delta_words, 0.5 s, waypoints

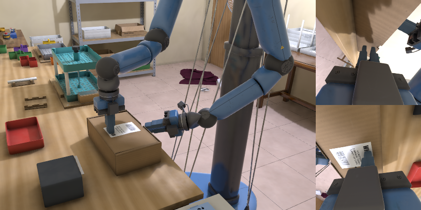R -157 523 926, 0 100 -1, -87 -1 -49, 0. L -23 560 1005, -95 28 13, -30 -94 -17, 12. Base. Camera 617, 1 42 91, 100 -2 0

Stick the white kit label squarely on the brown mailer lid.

R right 25 down 3 away 33 tipaway 0 open 1 L left 7 down 2 near 4 tipaway 0 B500500500
